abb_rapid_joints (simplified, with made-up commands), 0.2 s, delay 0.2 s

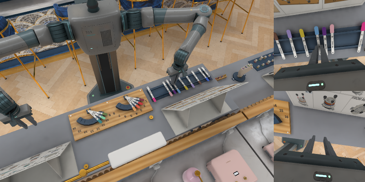R joints 114 71 -113 106 97 -87 25, 532 -480 114, 0 0 -100, 14 -99 0, 38. L joints 112 79 -123 129 86 -79 59, 420 427 26, 0 0 -100, 17 -99 0, 10. Torso joints 764. Base. Camera 1054 -22 1067, -51 15 -85, 27 96 1
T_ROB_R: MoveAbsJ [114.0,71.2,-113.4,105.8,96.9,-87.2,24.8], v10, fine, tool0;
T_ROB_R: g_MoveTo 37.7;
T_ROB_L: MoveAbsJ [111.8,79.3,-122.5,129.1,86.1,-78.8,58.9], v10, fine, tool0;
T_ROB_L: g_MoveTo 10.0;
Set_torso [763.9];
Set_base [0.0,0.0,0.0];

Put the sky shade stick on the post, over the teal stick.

T_ROB_L: MoveAbsJ [114.0,79.1,-120.4,129.6,89.1,-81.8,59.2], v80, fine, tool0;
T_ROB_L: g_MoveTo 0.0;
Set_base [0.0,-0.1,0.0];
